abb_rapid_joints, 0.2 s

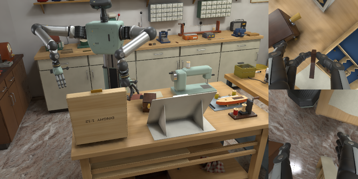R joints 114 59 -128 124 -68 1 106, 423 -302 950, 1 1 -100, 71 71 1, 126, tips 0 -75 145, 23 74 147, 0 74 147, -23 74 147. L joints 104 42 -121 94 -74 2 -64, 554 327 937, 2 16 -99, 91 -41 -5, 8, tips 0 15 144, 23 -78 145, 0 -11 146, -23 -78 145. Torso joints 783. Base. Camera 2000 737 1675, -88 -23 -41, -23 97 -4
T_ROB_R: MoveAbsJ [113.8,58.8,-127.6,124.1,-68.5,0.6,106.3], vmax, fine, tool0;
T_ROB_R: g_MoveTo 126.1;
T_ROB_R: Set_thumb [0.0,-75.3,145.1];
T_ROB_R: Set_index [23.0,73.7,146.7];
T_ROB_R: Set_middle [0.0,73.7,146.7];
T_ROB_R: Set_ring [-23.0,73.7,146.7];
T_ROB_L: MoveAbsJ [103.6,41.8,-121.1,93.8,-73.8,1.9,-64.0], vmax, fine, tool0;
T_ROB_L: g_MoveTo 7.9;
T_ROB_L: Set_thumb [0.0,14.8,144.1];
T_ROB_L: Set_index [23.0,-77.5,145.0];
T_ROB_L: Set_middle [0.0,-10.8,146.0];
T_ROB_L: Set_ring [-23.0,-78.1,144.8];
Set_torso [782.6];
Set_base [0.0,0.0,0.0];

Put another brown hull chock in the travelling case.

T_ROB_R: MoveAbsJ [113.8,58.9,-127.6,124.1,-68.4,0.6,106.2], vmax, fine, tool0;
T_ROB_R: Set_index [23.0,73.6,146.8];
T_ROB_R: Set_middle [0.0,73.6,146.8];
T_ROB_R: Set_ring [-23.0,73.6,146.8];
T_ROB_L: MoveAbsJ [103.0,34.4,-121.1,90.1,-72.0,3.3,-67.5], vmax, fine, tool0;
T_ROB_L: g_MoveTo 0.0;
T_ROB_L: Set_thumb [0.0,-0.7,137.4];
T_ROB_L: Set_index [23.0,-78.1,144.9];
T_ROB_L: Set_middle [0.0,12.7,134.3];
T_ROB_L: Set_ring [-23.0,-77.7,144.9];
Set_base [0.1,-0.1,0.0];
